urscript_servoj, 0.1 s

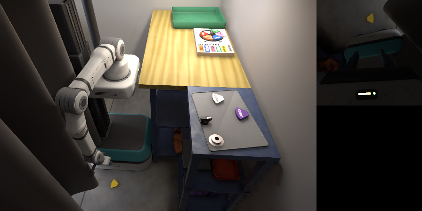R joints 99 85 96 -2 18 1, 0 -350 409, 4 34 -94, -99 13 0, 60. Torso joints 423. Base. Camera 365 -912 1517, -5 70 -72, 100 6 0
servoj([1.7324, 1.4837, 1.6833, -0.0436, 0.3191, 0.0126])
rq_move(115)
set_torso([0.423])
set_base([0.000, 0.000, 0.0000])

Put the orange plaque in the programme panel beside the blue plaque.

servoj([1.7320, 1.4763, 1.6914, -0.0459, 0.3176, 0.0151])
set_torso([0.397])
